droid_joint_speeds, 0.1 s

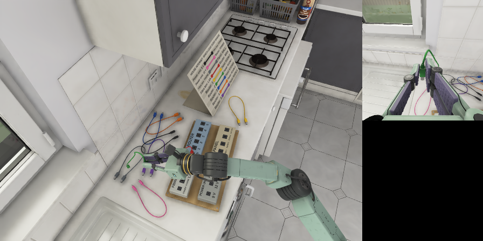R joints 43 114 -59 65 -110 68 29, 964 -71 404, 91 0 -41, 0 -100 -2, 12. Torso joints 611. Base. Camera 672 301 1197, 24 -57 -79, -94 -33 -6

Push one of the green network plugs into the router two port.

[-0.03, 0.03, 0.15, -0.05, -0.24, -0.16, -0.07, 1.00, -0.001, 0.000, 0.000, 0.00]
